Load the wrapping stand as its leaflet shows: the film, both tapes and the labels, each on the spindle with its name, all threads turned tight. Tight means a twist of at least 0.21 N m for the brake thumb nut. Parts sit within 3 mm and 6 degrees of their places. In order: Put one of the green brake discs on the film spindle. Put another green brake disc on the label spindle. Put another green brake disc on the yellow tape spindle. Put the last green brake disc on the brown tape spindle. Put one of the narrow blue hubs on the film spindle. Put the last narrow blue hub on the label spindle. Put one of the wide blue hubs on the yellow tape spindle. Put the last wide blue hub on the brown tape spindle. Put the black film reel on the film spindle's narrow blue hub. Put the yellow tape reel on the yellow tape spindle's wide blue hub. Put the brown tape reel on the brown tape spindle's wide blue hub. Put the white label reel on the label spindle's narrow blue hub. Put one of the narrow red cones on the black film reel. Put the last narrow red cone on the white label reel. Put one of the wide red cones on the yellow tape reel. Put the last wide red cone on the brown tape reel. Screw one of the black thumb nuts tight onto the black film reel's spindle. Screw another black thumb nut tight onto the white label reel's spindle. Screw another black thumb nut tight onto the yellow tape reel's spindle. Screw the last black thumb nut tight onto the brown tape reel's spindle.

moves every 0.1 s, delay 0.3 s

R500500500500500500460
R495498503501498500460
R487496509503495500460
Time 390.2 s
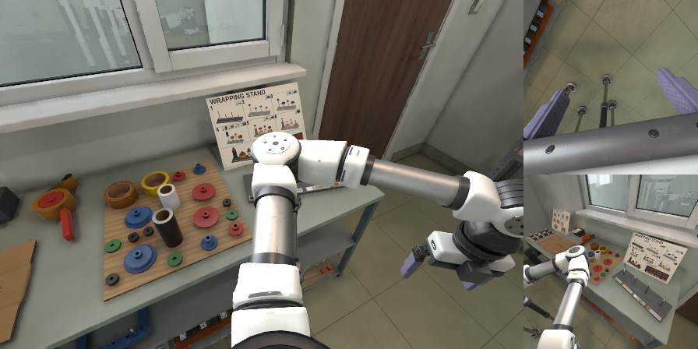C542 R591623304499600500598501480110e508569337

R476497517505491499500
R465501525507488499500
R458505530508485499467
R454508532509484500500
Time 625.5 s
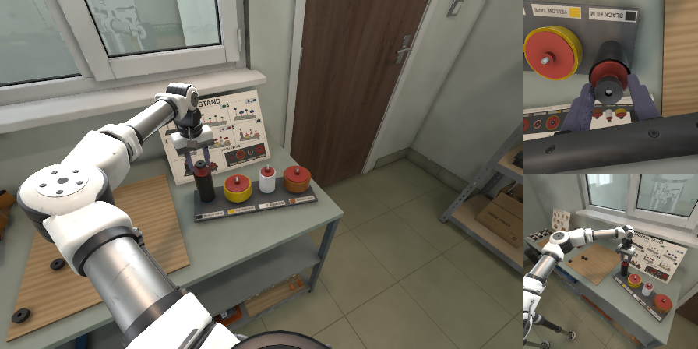C542 R450622392500600500424500435041e436559303

R500500500500441499500
R500500500500441499500
R500500500499440499500
R500500500499440499500
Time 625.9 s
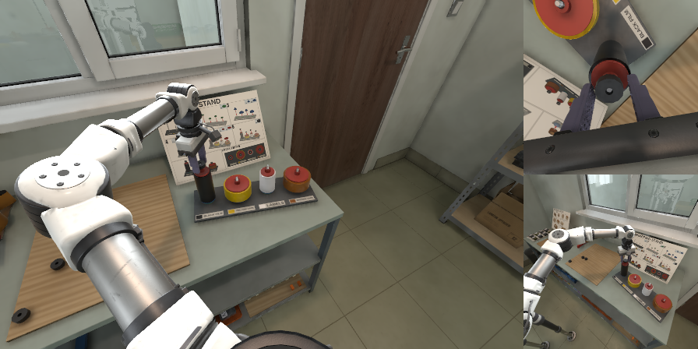C542 R449622392500600500496500400041e437556303

R501500500499441500500
R501499500500453500500
R500500500500475500500
R499500500500492500500
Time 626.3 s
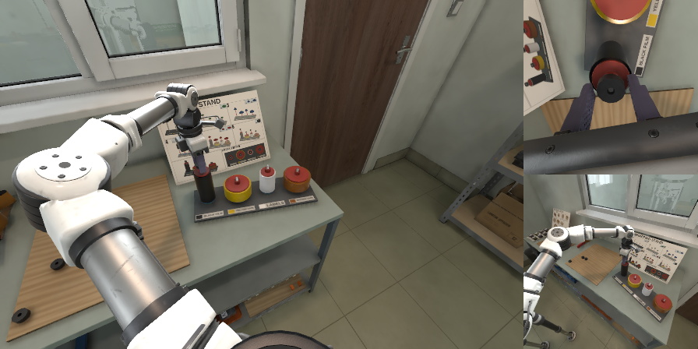C542 R449622392500600500571500430041e438552303

hold
R500500500500500500494
hold
R500500500
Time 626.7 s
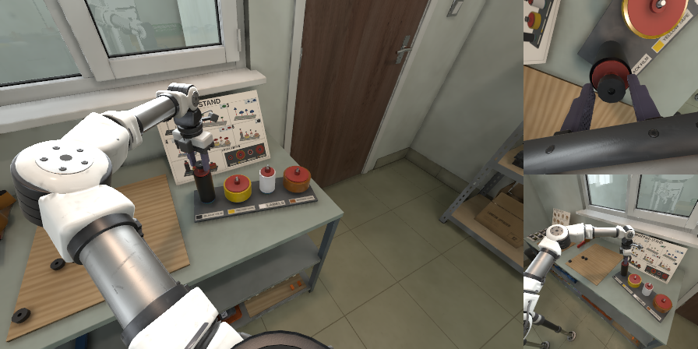C542 R450622392500600500590500456041e439551303

R500500500500500500494
hold
R499500500500500500494
hold
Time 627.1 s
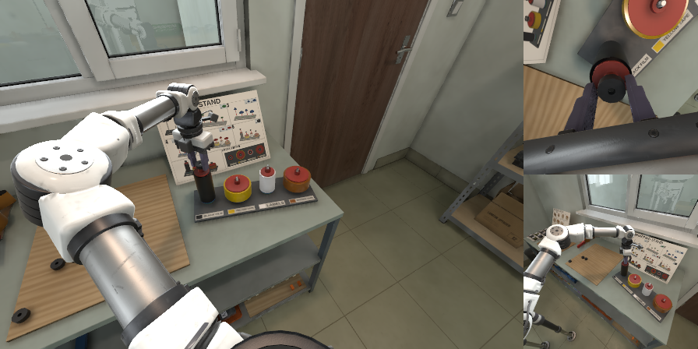C542 R450622392500600500590500456032e439551303

R499500500500500500494
R499500500500513500500
R499500500500535500500
R499500500500552500500
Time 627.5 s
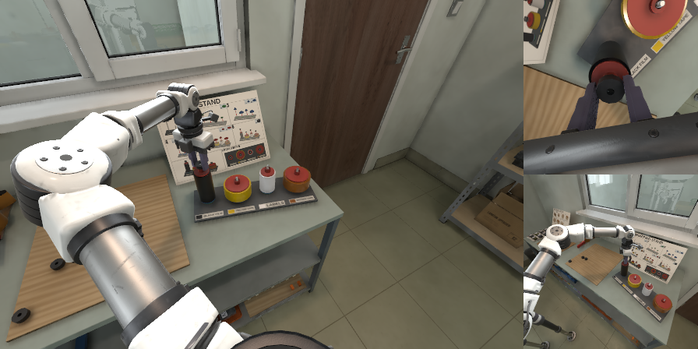C542 R450622392500600500590500456031e439551303

R499500500501559501500
R499500500501560501500
R499500500501560501500
R499500500501560501500
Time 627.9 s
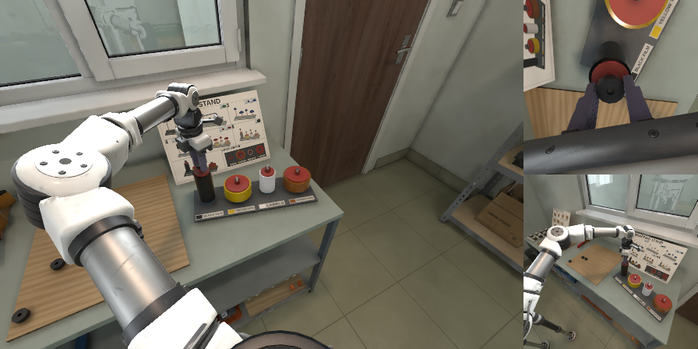C542 R450622392500600500558500418031e437554303

R499500499501560501500
R499500499501560501500
R499500499501560501500
R499500499501560500500
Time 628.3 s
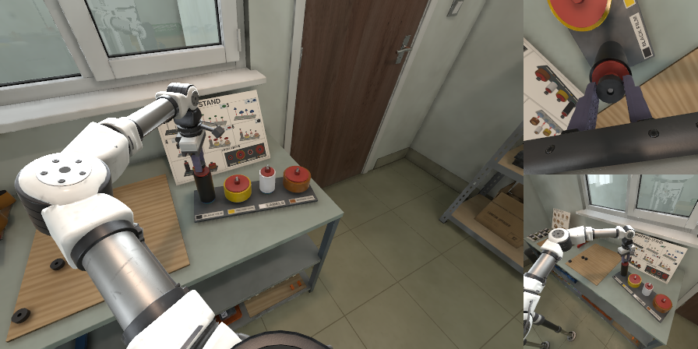C542 R450622392500600499479499402031e437557303

R499500499501560500500
R499500498501560500500
R498500498501560501500
R498500498500560501500
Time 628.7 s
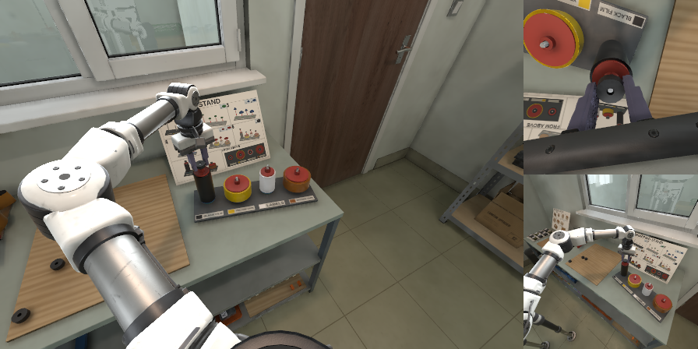C542 R450622393500600500414500450031e436560303

R498500498500560501500
R498500498500560501500
R497500498500560501500
R497500498501560502500
